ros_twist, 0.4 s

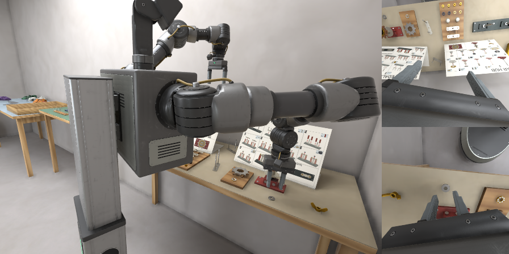R 499 -260 67, 0 0 -100, -61 79 0, 36. L 591 226 453, 0 0 -100, 0 100 0, 110. Base. Camera -195 -588 488, 58 77 -27, 80 -59 5

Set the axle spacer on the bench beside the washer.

right_twist: {linear: {x: 0.076, y: 0.052, z: 0.203}, angular: {x: -0.01, y: 0.00, z: 0.57}}
right_gripper: {position: 0.028}
left_twist: {linear: {x: 0.000, y: 0.000, z: 0.000}, angular: {x: 0.00, y: 0.00, z: 0.00}}
left_gripper: {position: 0.110}
cmd_vel: {linear: {x: 0.000, y: 0.000}, angular: {z: 0.000}}
